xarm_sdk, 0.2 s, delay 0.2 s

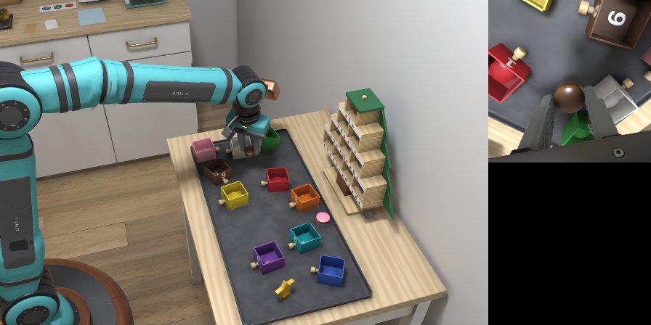R 697 226 90, 7 10 -99, -83 55 0, 34. Camera 487 -849 1050, 13 72 -68, 98 -18 -1
arm.set_servo_cartesian([697.2, 226.0, 90.0, -179.8, 6.9, -123.6])
arm.set_gripper_position(262)

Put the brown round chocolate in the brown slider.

arm.set_servo_cartesian([605.9, 216.2, 84.4, -180.0, 11.6, -112.6])
arm.set_gripper_position(240)
